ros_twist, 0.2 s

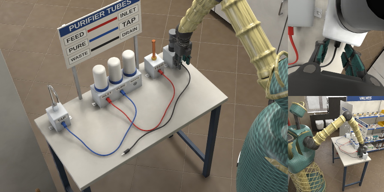R 623 -628 64, 3 -3 -100, -56 -83 1, 46. Camera 187 924 1707, 25 -59 -77, -93 -36 -3

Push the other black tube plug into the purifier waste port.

twist: {linear: {x: -0.036, y: 0.032, z: 0.085}, angular: {x: 0.01, y: -0.02, z: 0.02}}
gripper: {position: 0.046}
